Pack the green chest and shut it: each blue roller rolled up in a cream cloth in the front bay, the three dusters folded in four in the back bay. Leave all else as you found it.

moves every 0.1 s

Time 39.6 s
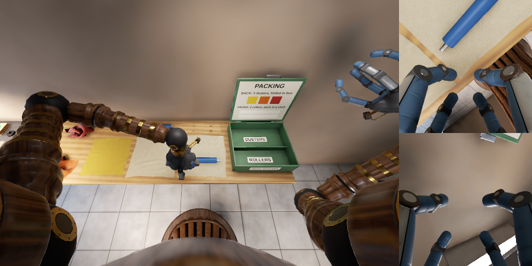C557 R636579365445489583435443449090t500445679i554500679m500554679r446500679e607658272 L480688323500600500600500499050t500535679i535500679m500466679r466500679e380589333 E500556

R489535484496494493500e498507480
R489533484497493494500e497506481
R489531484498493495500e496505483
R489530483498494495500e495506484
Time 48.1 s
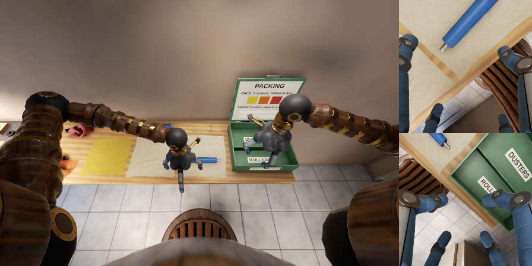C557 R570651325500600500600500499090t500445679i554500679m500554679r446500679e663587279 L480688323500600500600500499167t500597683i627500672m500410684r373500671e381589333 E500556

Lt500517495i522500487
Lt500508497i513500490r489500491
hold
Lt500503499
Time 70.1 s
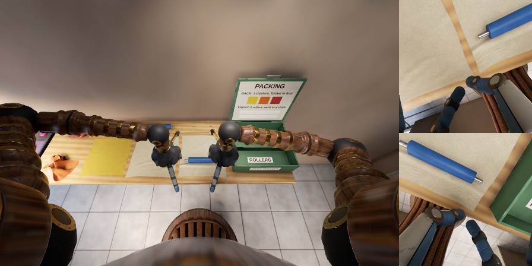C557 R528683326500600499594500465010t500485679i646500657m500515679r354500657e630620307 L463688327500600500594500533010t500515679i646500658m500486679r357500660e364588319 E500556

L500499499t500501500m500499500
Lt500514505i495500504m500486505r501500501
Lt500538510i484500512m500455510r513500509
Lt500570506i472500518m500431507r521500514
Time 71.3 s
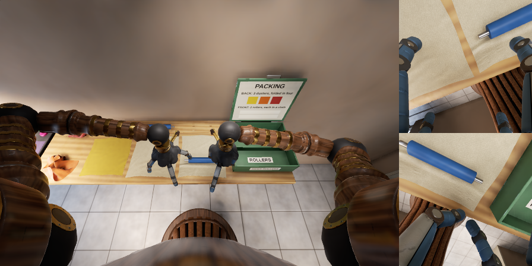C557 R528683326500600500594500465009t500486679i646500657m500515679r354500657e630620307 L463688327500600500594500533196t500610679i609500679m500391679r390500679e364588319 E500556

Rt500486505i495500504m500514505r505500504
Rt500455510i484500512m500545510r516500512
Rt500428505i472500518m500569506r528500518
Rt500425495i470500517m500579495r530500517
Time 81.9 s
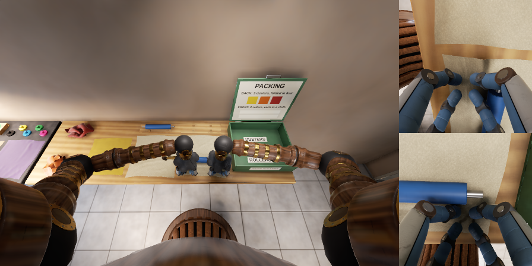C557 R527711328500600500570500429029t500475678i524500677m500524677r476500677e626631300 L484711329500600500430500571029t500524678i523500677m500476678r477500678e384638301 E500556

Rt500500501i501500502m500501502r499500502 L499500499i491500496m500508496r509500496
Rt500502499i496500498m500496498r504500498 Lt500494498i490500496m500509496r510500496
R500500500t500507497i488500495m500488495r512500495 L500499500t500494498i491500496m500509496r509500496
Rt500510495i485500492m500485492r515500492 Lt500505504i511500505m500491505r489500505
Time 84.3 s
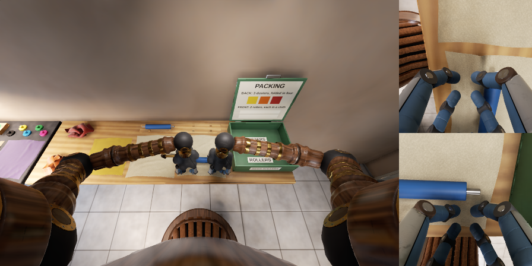C557 R527704329500600500570500429033t500473679i526500678m500526678r474500678e627629301 L484704329500600500430500571036t500528679i527500679m500473679r472500679e384637303 E500556

R500485499t500497500i503500500m500504500r497500500 L499485499t500502500i503500500m500498500r499500500
R498489501t500497500i504500500m500504500r496500500 L497489500t500503500i504500500m500496500r497500500
R495492502t500497500 L495492500t500502500i502500500m500498500r498500500
R492494503t500496500i505500500m500505500r495500500e492503505 L493494500t500504500i505500500m500495500r495500500
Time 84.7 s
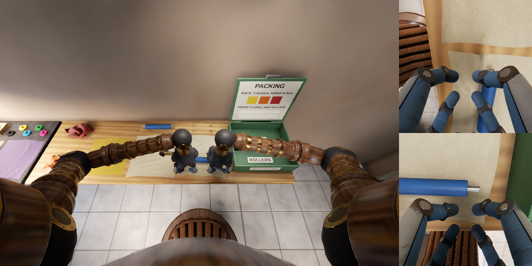C557 R526699329500600500570500429042t500469679i530500678m500530678r470500678e627628303 L483699330500600500430500571042t500531679i530500679m500470679r470500679e383635304 E500556

R490494505m500503500 L489494500t500502500i502500500m500498500r498500500
R487495507t500495500i505500500m500505500r495500500 L486495500t500506500i506500500m500494500r494500500
R485495508m500503501 L485495501t500502500i502500500m500498500r498500500
R484496509t500495500i506500500m500506500r494500500 L484496501t500506500i506500500m500494500r494500500
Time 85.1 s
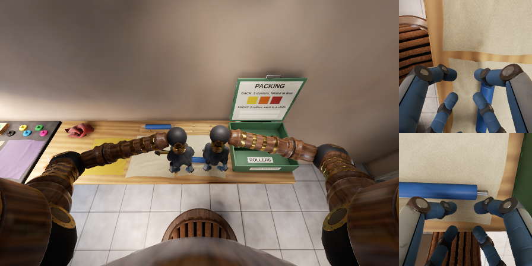C557 R521697333500600499570500429051t500464679i535500678m500535678r465500678e621629307 L478697330500600500430500571051t500535679i535500679m500465679r465500679e378633302 E500556

R484496510t500497500i503500500m500504500r497500500 L483496501t500501500i502500500m500498500r498500500e487497490
R484497509t500495500i506500500m500506500r494500500 L483497501t500506500i507500500m500493500r493500500e487496490
R484497509t500497500i503500500r497500500 L485497501t500501500i502500500m500498500r498500500
R485498509t500495500i506500500m500506500r494500500 L487498500t500507500i507500500m500493500r493500500
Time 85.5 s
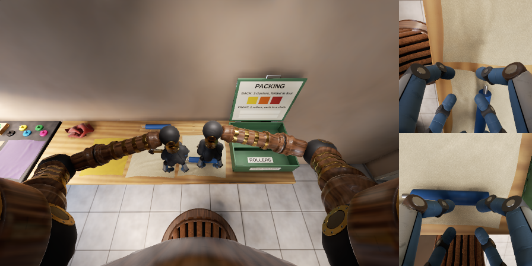C557 R514696337500600499570499429062t500459679i541500678m500541678r459500678e615629312 L471696331500600500430500571060t500540679i540500679m500460679r460500679e372630298 E500556

R487499509i503500500m500503500r497500500 L489498500t500502500i502500500m500498500r498500500
R488503508t500495500i506500500m500505500r494500500 L492499499t500507500i507500500m500493500r493500500
R489507507i503500500r497500500e488505503 L494499499t500501500i502500500m500498500r498500500
R491511506t500495500i506500500m500506500r494500500 L495499499t500506500i507500500m500493500r493500500
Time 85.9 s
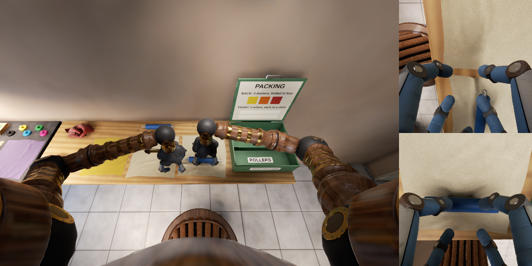C557 R508698341500600499570499429072t500454679i546500678m500546679r454500678e609630316 L467696331500600500430500571071t500545679i545500679m500455679r455500679e369629296 E500556

R493511505 L496499499
R497506503 L498500499
R499501500
hold
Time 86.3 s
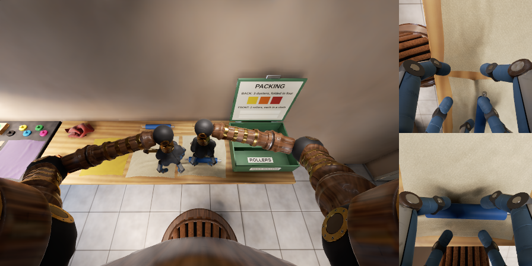C557 R506701343500600500570499429080t500451679i550500678m500550679r450500678e607631316 L465696331500600500430500571080t500549679i550500679m500450679r450500679e368628295 E500556

hold
hold
hold
R501504499t500501500i498500500m500498500r501500500
R501508499t500505499i493500499m500493499r507500499
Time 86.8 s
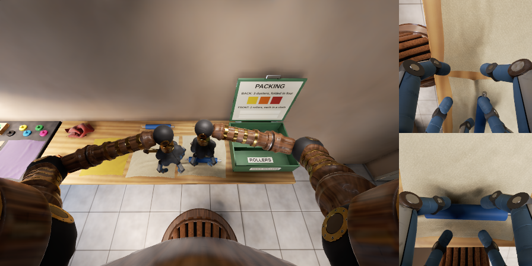C557 R506702343500600500570500429079t500451679i549500678m500549678r450500678e607632316 L465696331500600500430500571080t500549679i550500679m500450679r450500679e368628295 E500556

R500510499t500501500i499500500m500499500r501500500
R500511499t500504499i495500499m500495499r506500499
R501512499t500500501i501500501m500501501r500500501
R501511499t500502499i496500499m500496499r504500499
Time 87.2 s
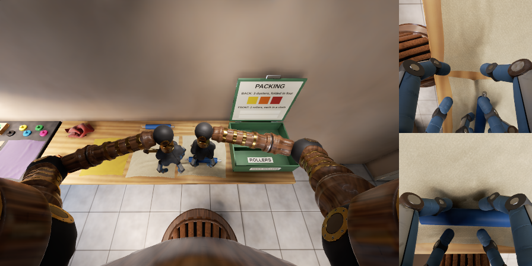C557 R506707343500600500570500429072t500454678i546500678m500546678r455500678e606633315 L465696331500600500430500571080t500549679i550500679m500450679r450500679e368628295 E500556

R500508499t500500501i500500501m500500501r499500501
R500505499t500503499i496500499m500495499r504500499
R501502499t500499501i501500501m500501501r499500501
hold
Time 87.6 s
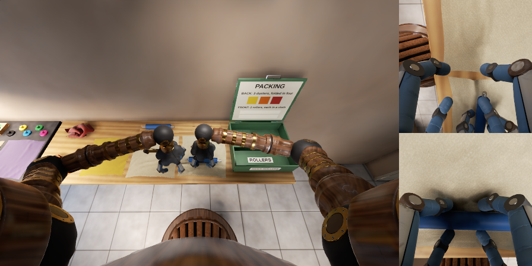C557 R506710343500600500570500429069t500455678i544500678m500544678r456500678e606633314 L465696331500600500430500571080t500549679i550500679m500450679r450500679e368628295 E500556

hold
Rt500502500i499500500m500499500r501500500
Rt500503499i495500499m500495499r504500499
Rt500502500i498500500m500498500r502500500
Rt500503499i495500499m500495499r505500499
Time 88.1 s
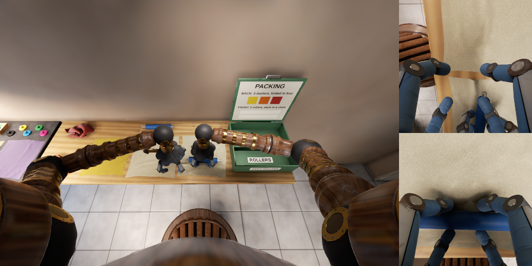C557 R506710343500600500570500429066t500457678i542500678m500542678r457500678e606633314 L465696331500600500430500571080t500549679i550500679m500450679r450500679e368628295 E500556

Rt500507498i491500497m500491497r510500497
Rt500500501i501500500m500501500r499500500
Rt500502500i496500499m500496499r503500499
Rt500506498i491500497m500491497r508500497
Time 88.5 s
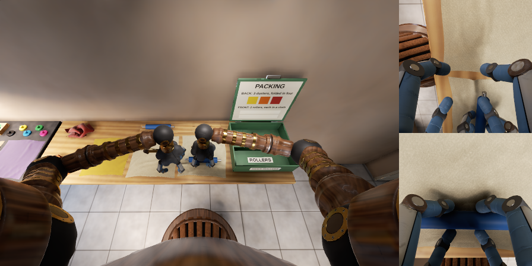C557 R506710343500600500570500429059t500460678i538500677m500538677r462500677e606633314 L465696331500600500430500571080t500549679i550500679m500450679r450500679e368628295 E500556

Rt500508497m500489497r511500497
Rt500508497i488500496m500488496r512500496
Rt500508497i488501495m501488495r510500496
hold
Ri489502496m502489496
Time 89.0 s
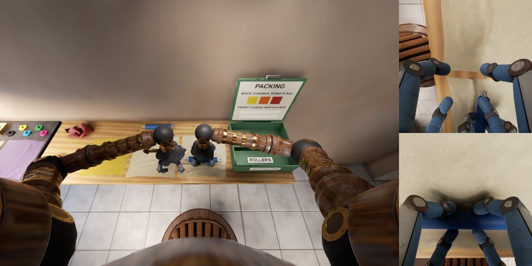C557 R506710343500600500570500429050t500464677i534499676m499534676r467501676e606633314 L465696331500600500430500571080t500549679i550500679m500450679r450500679e368628295 E500556

Rr509499496
hold
Rr509498497
hold
Rm503490495
hold
Rr509498496
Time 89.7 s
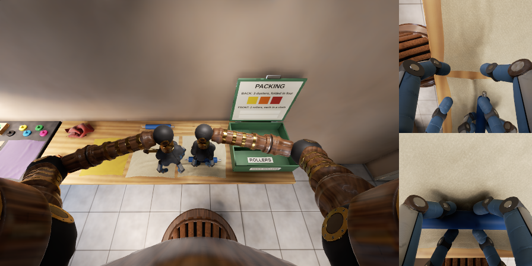C557 R506710343500600500570500429050t500464677i534499676m499534676r467500676e606633314 L465696331500600500430500571080t500549679i550500679m500450679r450500679e368628295 E500556

hold
Ri489503495m503490496r509497496
R500499500
R500497503
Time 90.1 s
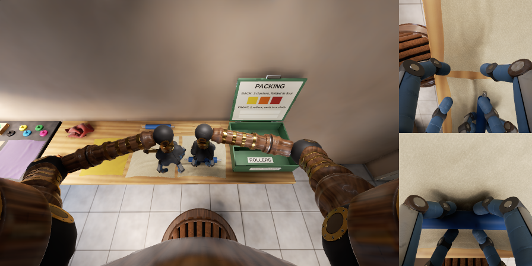C557 R506709343500600500570500429050t500464677i534499676m499534676r467500676e606633314 L465696331500600500430500571080t500549679i550500679m500450679r450500679e368628295 E500556

R500495507
R501493511 L500499499
R501494512e498498504
R501496512m504490495
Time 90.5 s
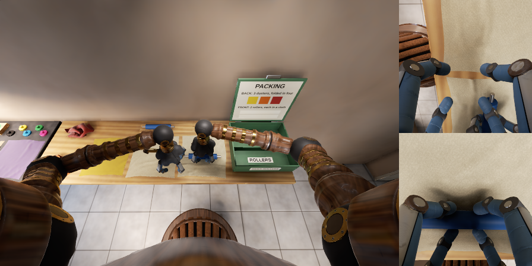C557 R506708348500600500570500429050t500464677i534499676m499534676r467500676e605632316 L465696331500600500430500571080t500549679i550500679m500450679r450500679e368628295 E500556

R501499510
R501501510r509496496
R500503509i489504495m504490496
R500503506
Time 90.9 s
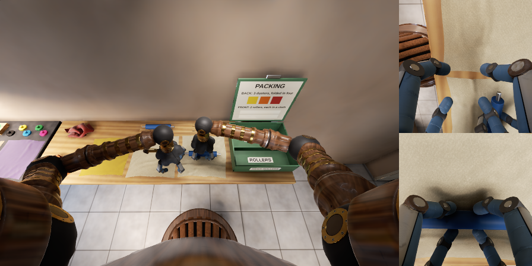C557 R506709353500600499570499429050t500464677i534499676m499533676r467500676e604631317 L465696331500600500430500571080t500549679i550500679m500450679r450500679e368628295 E500556

R500502504
hold
hold
Rm505490496
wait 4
R501500499t500505498i491503496m504492497r507497497
Rt500502499i497501499m501497499r502499499
Rt500499500i501500500m500501500r499500500
